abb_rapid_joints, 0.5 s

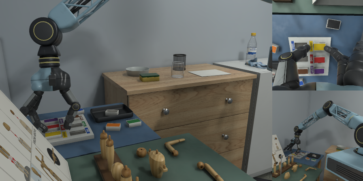R joints 20 63 34 76 -24 53 -11, 850 48 54, -7 20 -98, 91 42 2, 44, tips 0 -36 176, 30 122 159, 0 31 177, -30 119 162. Torso joints 481. Base. Camera 540 679 349, 9 -96 -28, -100 -9 -1
MoveAbsJ [20.1,62.9,34.2,76.1,-23.6,52.8,-11.0], vmax, fine, tool0;
g_MoveTo 44.2;
Set_thumb [0.0,-36.2,175.5];
Set_index [30.3,122.1,159.4];
Set_middle [0.0,31.3,177.3];
Set_ring [-30.3,119.3,161.7];
Set_torso [481.1];
Set_base [0.0,0.0,0.0];

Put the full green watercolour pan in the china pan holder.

MoveAbsJ [20.3,48.7,24.0,99.3,-19.3,33.6,19.5], vmax, fine, tool0;
g_MoveTo 46.1;
Set_thumb [0.0,-36.8,175.9];
Set_index [30.3,124.3,157.3];
Set_middle [0.0,33.6,177.6];
Set_ring [-30.3,122.3,158.7];
Set_base [0.2,0.0,0.0];
